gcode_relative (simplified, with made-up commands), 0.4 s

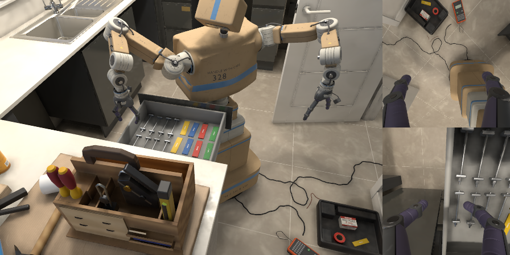R 67 -545 869, 1 -1 -100, 70 71 0, 65, tips 0 -42 146, 0 40 147. L 453 279 826, 0 0 -100, 0 -100 0, 126, tips 0 75 146, 0 -74 147. Camera 1066 -712 1738, -64 32 -70, 48 88 -4

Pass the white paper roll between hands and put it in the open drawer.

T1 G91 G1 X30.7 Y-66.4 Z59.9 A-7.7 B-9.6 C5.8 S90.1
T2 G91 G1 X0.0 Y0.1 Z0.0
